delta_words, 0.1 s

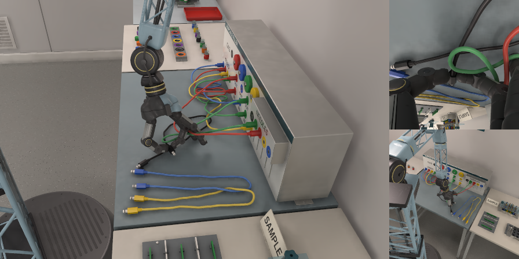R -54 688 780, 23 92 -31, 86 -5 51, 9, tips 0 -19 158, 30 101 174, 0 13 160, -30 98 174. Camera 1566, 2 62 79, 100 -3 0

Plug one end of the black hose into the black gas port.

R left 34 up 17 away 4 tipaway 0 close 9t500515492i500499500m500476486r500496502
